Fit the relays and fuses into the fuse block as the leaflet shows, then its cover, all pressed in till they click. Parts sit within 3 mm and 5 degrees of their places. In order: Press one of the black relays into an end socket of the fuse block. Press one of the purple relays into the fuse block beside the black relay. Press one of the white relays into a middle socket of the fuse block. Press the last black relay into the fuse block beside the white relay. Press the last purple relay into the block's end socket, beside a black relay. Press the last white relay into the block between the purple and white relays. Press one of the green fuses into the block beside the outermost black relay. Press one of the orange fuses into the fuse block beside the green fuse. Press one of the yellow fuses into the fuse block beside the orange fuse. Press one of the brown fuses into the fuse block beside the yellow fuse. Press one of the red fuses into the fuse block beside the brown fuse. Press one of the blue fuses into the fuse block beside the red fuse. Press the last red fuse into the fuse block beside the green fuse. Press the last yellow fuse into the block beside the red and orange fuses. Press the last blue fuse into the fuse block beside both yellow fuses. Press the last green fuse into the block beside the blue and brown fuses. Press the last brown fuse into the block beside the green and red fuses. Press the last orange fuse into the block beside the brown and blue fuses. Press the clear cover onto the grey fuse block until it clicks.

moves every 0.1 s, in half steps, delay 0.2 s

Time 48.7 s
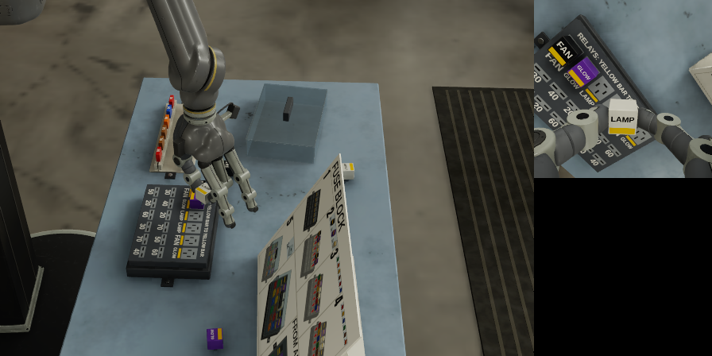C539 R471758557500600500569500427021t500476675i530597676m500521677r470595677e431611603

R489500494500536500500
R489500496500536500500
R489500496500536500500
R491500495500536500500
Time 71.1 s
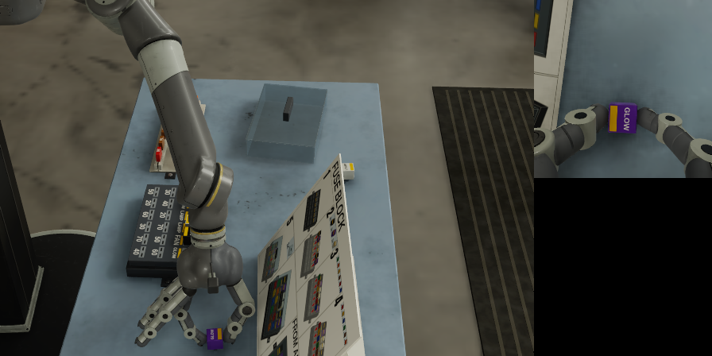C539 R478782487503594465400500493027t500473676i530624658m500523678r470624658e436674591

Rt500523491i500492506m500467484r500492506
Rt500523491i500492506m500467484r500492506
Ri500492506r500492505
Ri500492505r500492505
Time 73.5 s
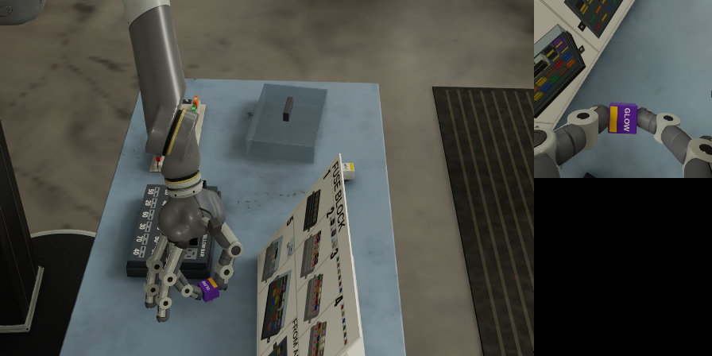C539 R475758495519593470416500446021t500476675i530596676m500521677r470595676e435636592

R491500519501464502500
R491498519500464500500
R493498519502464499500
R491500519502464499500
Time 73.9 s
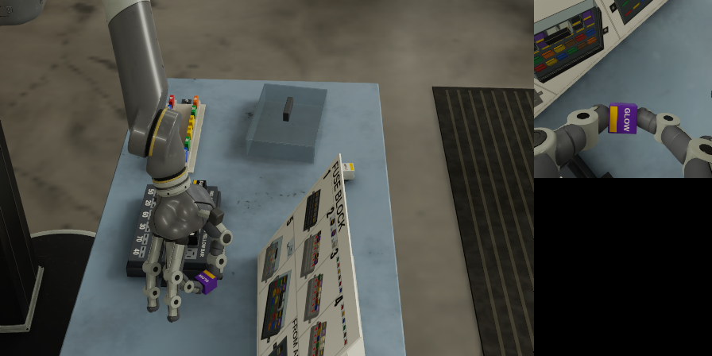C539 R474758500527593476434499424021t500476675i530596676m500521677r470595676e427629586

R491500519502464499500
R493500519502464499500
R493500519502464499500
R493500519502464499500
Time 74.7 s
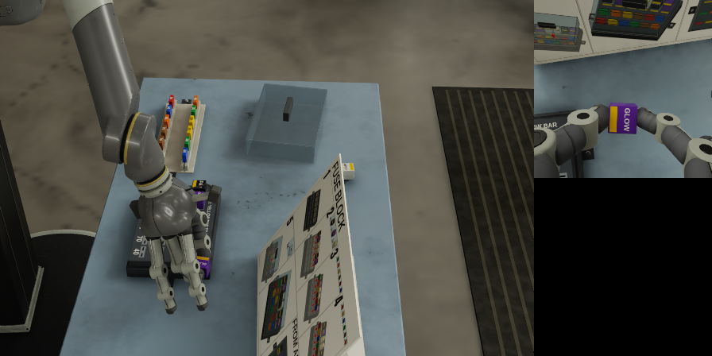C539 R471758508536593494486499401021t500476675i530596676m500521677r470595676e414625576

R493500519500464500500
R493498519500464500500
R494498520502464499500
R494500520502464499500
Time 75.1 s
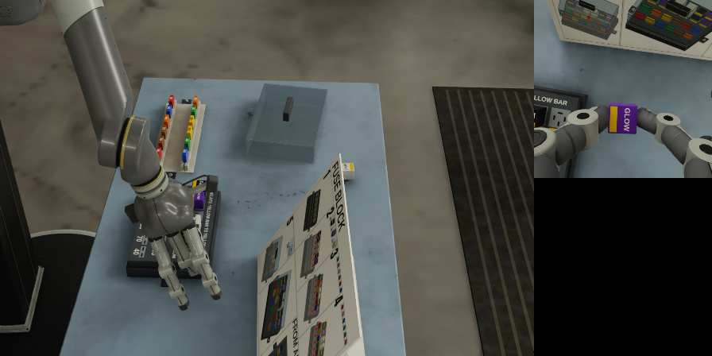C539 R470758513535593505514500401021t500476675i530596676m500521677r470595676e410626573

R495500518500464500500
R495500518500464500500
R496500520503464501500
R494500520501464502500
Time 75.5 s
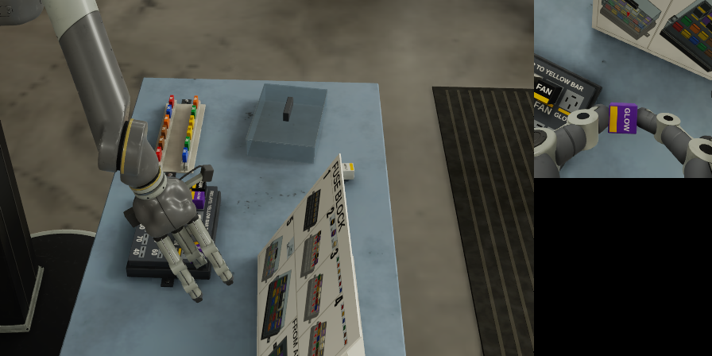C539 R468758517533593514541500409021t500476675i530596676m500521677r470595676e408628571

R493500519500464500500
R496500520500464500500
R496500520500464500500
R496500520503464501500
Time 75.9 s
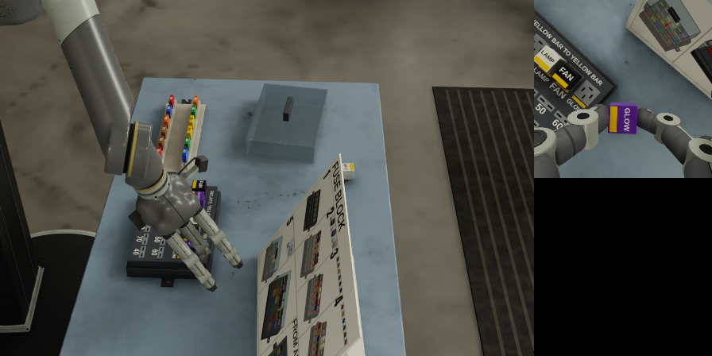C539 R467758522527593523565500424021t500476675i530596676m500521677r470595676e408630570

R495500518503464501500
R496500520500462500500
R496498520500462500500
R497498521500464500500
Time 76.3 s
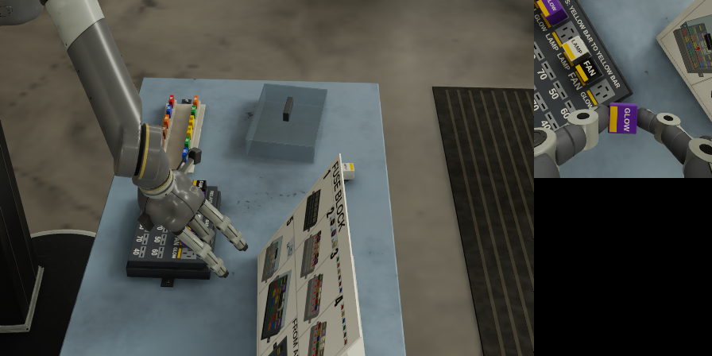C539 R466758526519593530584500446021t500476675i530596676m500521677r470595676e409632570

R496500520500464500500
R494502520501464502500
R497506521501464502500
R497516521500466500500
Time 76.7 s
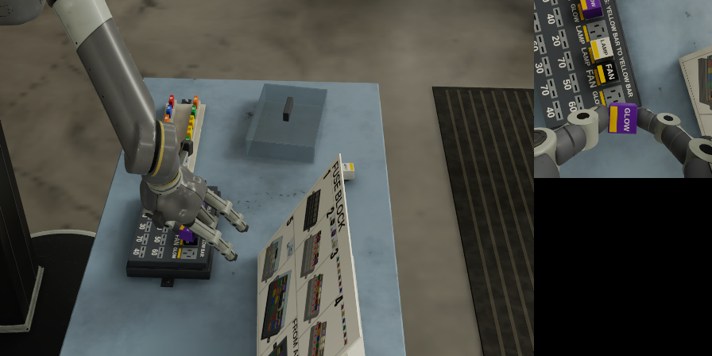C539 R464758531510593534596500472021t500476675i530596676m500521677r470595676e410634570

R496534515500474500500
R497550508500482500500
R500552504
R501542502
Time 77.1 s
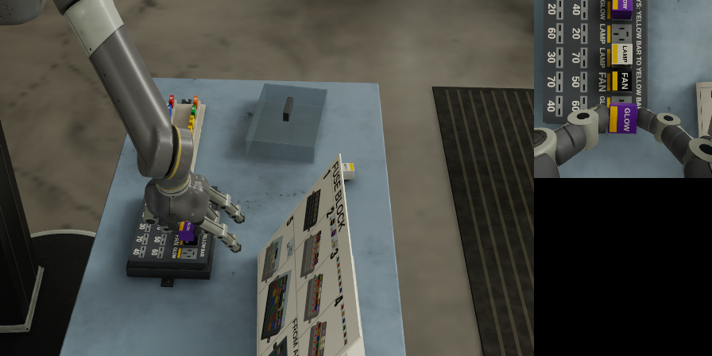C539 R464765534503593536600500493021t500476675i530596676m500521677r470595676e413640570

R498522501
R498506501
R500500500
hold
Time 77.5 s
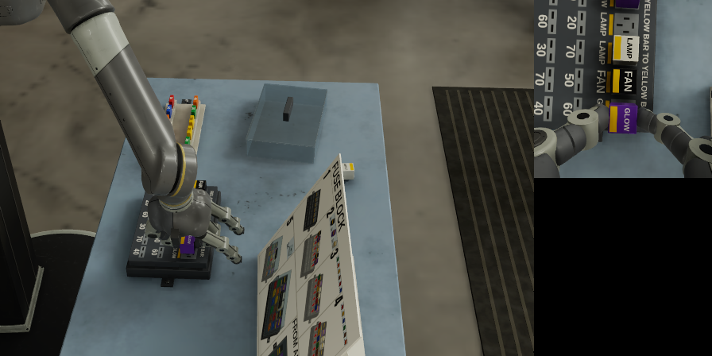C539 R464771534502593536600500493021t500476675i530596676m500521677r470595676e414645570

hold
R501500502
R502502504500498500500
R502504504
R501506502
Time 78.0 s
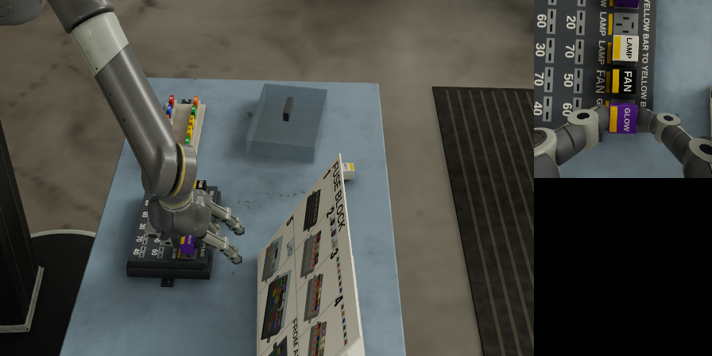C539 R464771535502593536600500494021t500476675i530596676m500521677r470595676e414645570

R500510500
R498510501
hold
R500504500
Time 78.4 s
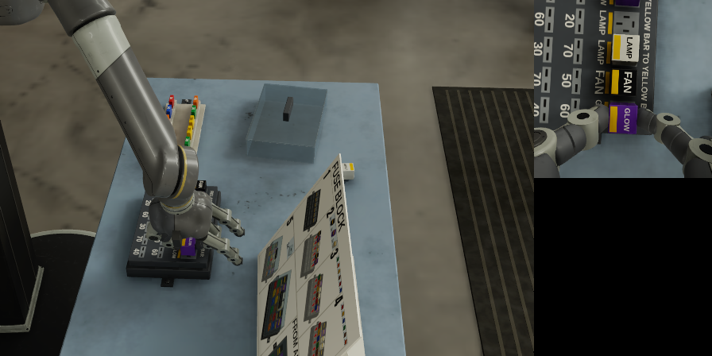C539 R464773535502593536600500494021t500476675i530596676m500521677r470595676e414646570

hold
hold
R501508502
R501514502
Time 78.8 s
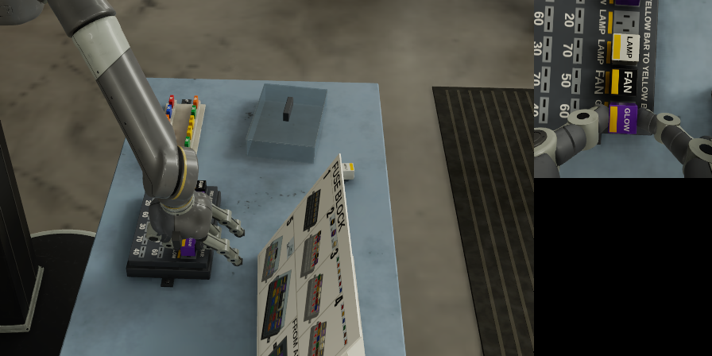C539 R464773535502593536600500494021t500476675i530596676m500521677r470595676e414647570

R499518503
R499520503
R500524504
R500526504
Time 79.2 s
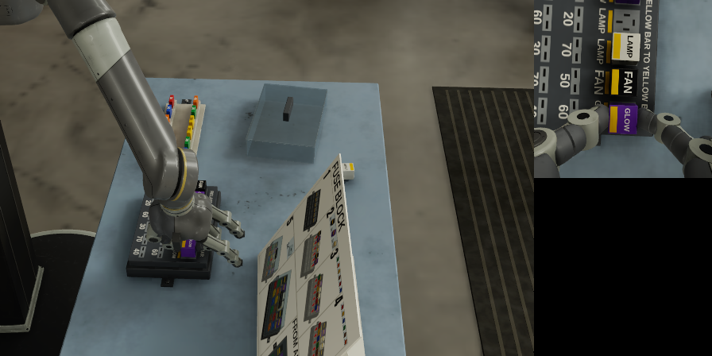C539 R464774535502593536600500494021t500477675i530596676m500521677r470595676e414648570

hold
hold
R501512502
R500504500
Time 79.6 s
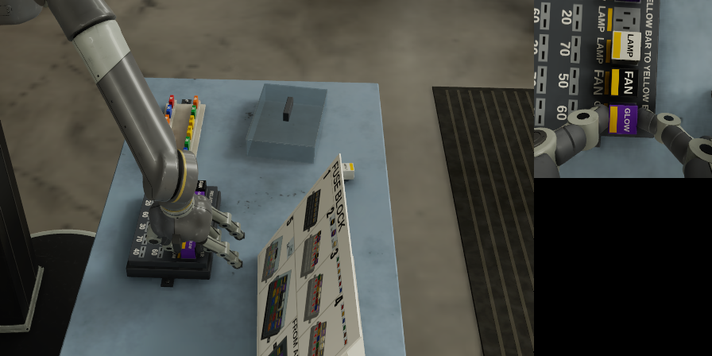C539 R464775535502593536600500494021t500477675i530596676m500521677r470595676e414649570

R500500500
R500496500
hold
hold
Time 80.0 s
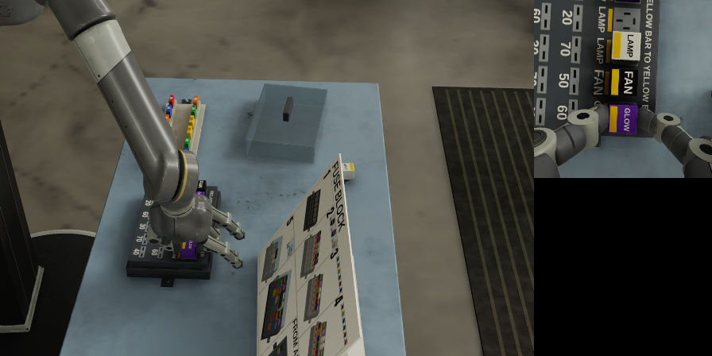C539 R464775535502593536600500494021t500476675i530596676m500521677r470595676e414648570

R500500500t500511496i500499500m500482493
Rt500501500i500499500m500499500
R500502500t500499500i500501500m500501500
R500500500t500498500i500501500m500502500
R500484500t500497500m500503500
R500464504498500501500t500500499m500499500
R504446522494500501500t500492500i500509495m500508500r500510495
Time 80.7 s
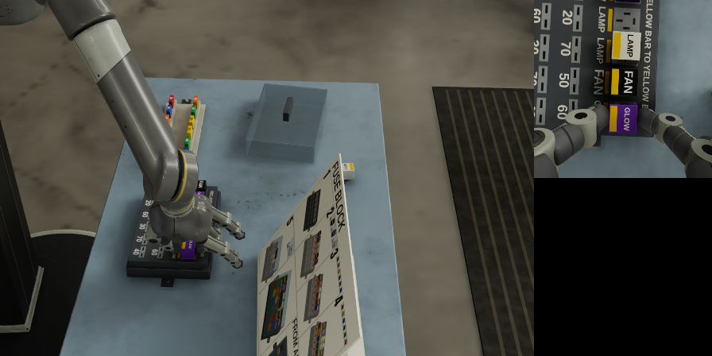C539 R464773535502593536600500494027t500473676i530596676m500524678r470595676e414647570

R506442546488498499500i500517490m500508500r500516491
R511458572483498497500i500517490m500508500r500517490
R518484591479498499500t500496500i500516489r500515490
R537496593478496499500i500512491r500512492
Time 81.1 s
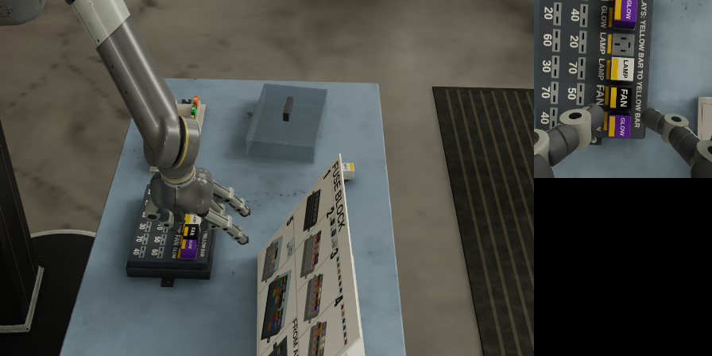C539 R465763544504596528600498495041t500467675i530610668m500531678r470609668e415627576

R558498583478496499500i500510492r500509493
R574500569481498498500r500507495
R585500560486498498500
R587500554486498498500
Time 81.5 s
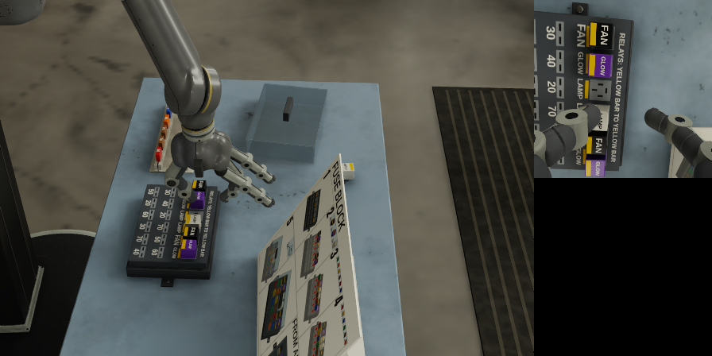C539 R477762562505599512600496497045t500465675i530623658m500533678r470622659e425616591

R589500554486498498500
R591500557486498498500
R590500555486500498500
R589498554486500498500
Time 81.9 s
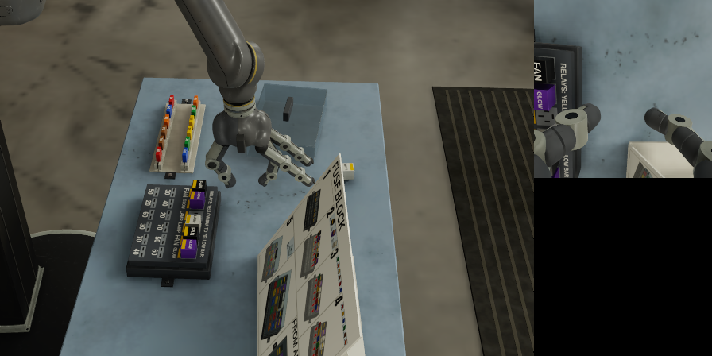C539 R497762574506600502600494499045t500465675i530624657m500533678r470624657e437619606

R587500554485498496500
R588500556485498496500
R588500556484498499500
R589500554483498497500
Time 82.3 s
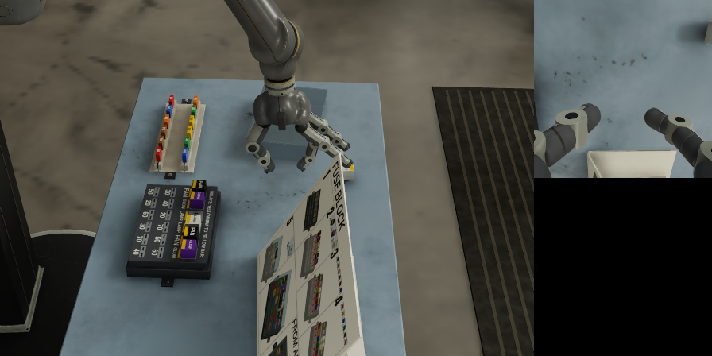C539 R517762586507599491600492500045t500465675i530624657m500533678r470624657e447625622

R589502554485498496500
R586502553485500496500
R581508551487500495500
R562528539489498496500
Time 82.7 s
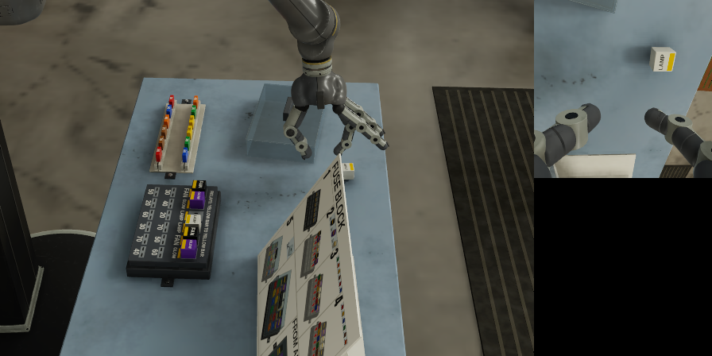C539 R537762598509598480600491501045t500465675i530624657m500533678r470624657e454638638

R540546525493498499500
R520550510
R507542501499500498500
R499524498
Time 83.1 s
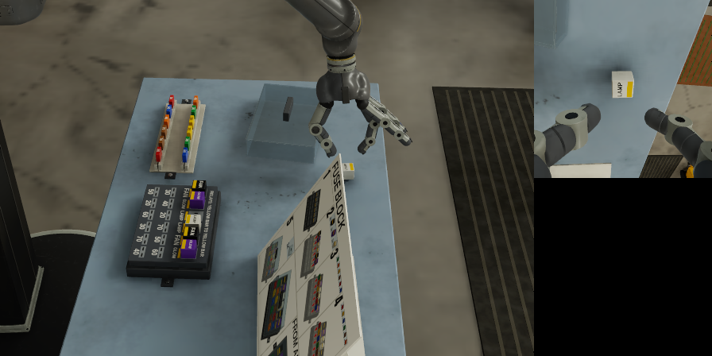C539 R547771604509596475600491502045t500465675i530624657m500533678r470624657e457655643

hold
hold
R500500500
R500502500
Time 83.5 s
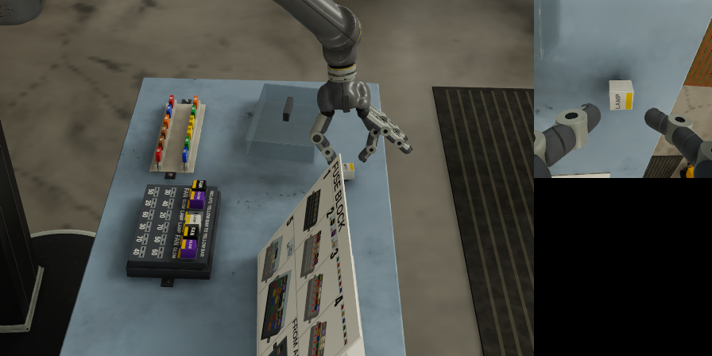C539 R547774604510596474599490502045t500465675i530624657m500533678r470624657e457657642

R500514500
R501528497
R501536497500498500500
R502534499
R500520500
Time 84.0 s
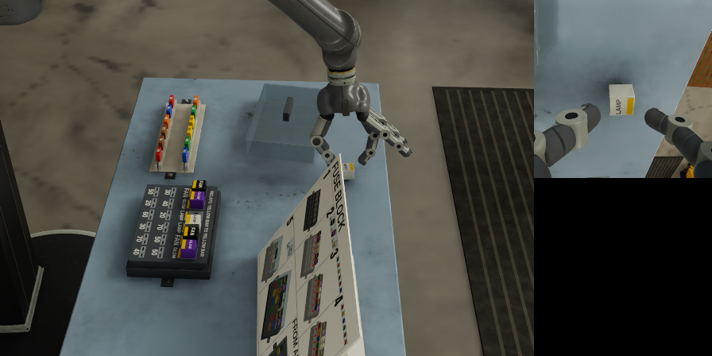C539 R547778604510596474599490503045t500465675i530624657m500533678r470624657e457663641

hold
R502498499
hold
hold
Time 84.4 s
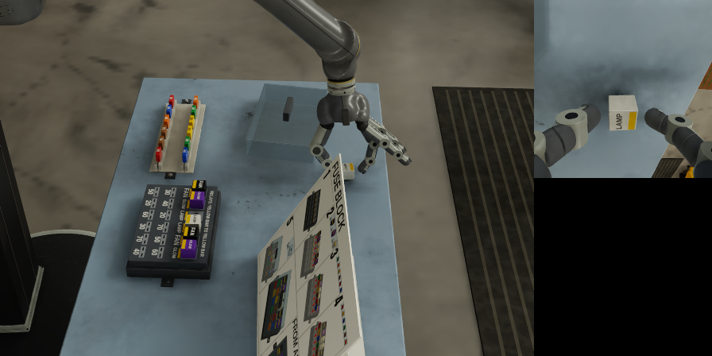C539 R547782604510596475599490503045t500465675i530624657m500533678r470624657e457666641

Rt500503500m500498500
Rt500511500m500489500
hold
Rt500511500m500490500
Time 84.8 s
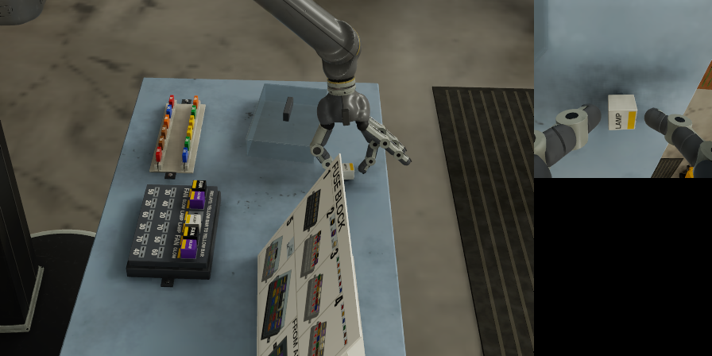C539 R547782604511596475599490503039t500468676i530624657m500530678r470624657e457666641

Rt500505499i500499501m500493498r500498501
Rt500512496i500494505m500482493r500495505
Rt500519492i500493506m500469486r500493506
Rt500522491i500492506m500467485r500492506
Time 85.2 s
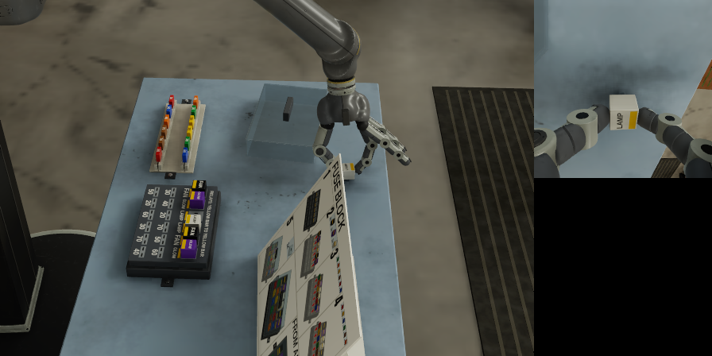C539 R547782604511596475599490503023t500475675i530623659m500522677r470622659e457666641

Rt500523491i500492506m500467485r500492506
Ri500492506r500492506
Ri500492505r500492505
Rt500522491i500492505r500492505
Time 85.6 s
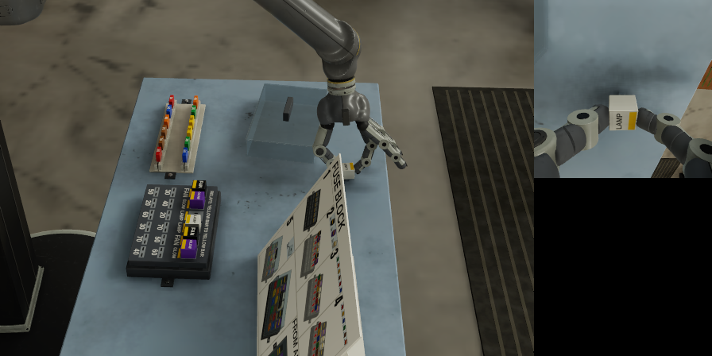C539 R547782604511596475599490503021t500476675i530613666m500521677r470613666e457666641

Ri500492505r500492505
Ri500492505r500492505
Ri500492504r500492504
hold
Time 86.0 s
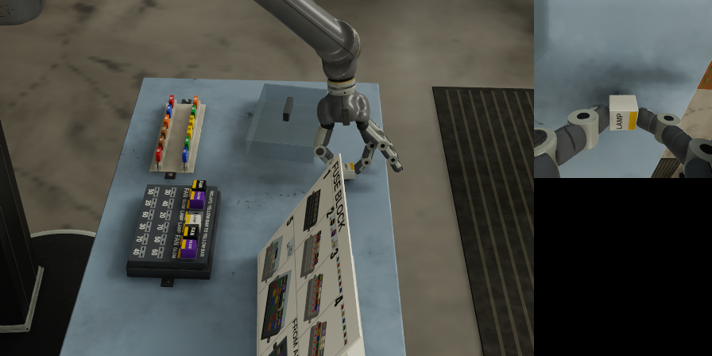C539 R547782604511596475599490503021t500476675i530603673m500521677r470603673e457666641

R500498500
R500484500i500497501r500497501
R500464500
R500438500
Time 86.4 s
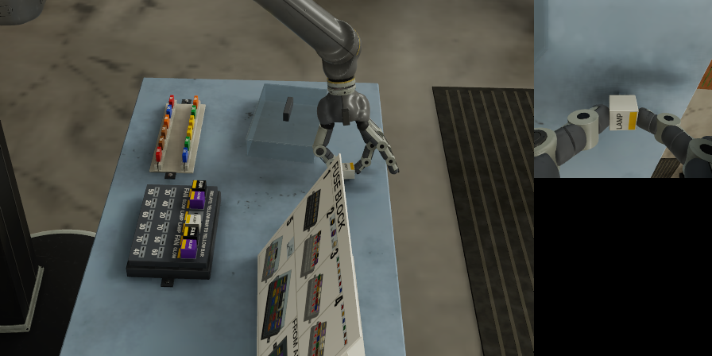C539 R547781604510596475599490503021t500476675i530597675m500521677r470597675e457664641

R498422501
R494416496500508500500
R486422493500516500500
R477444489501526502500
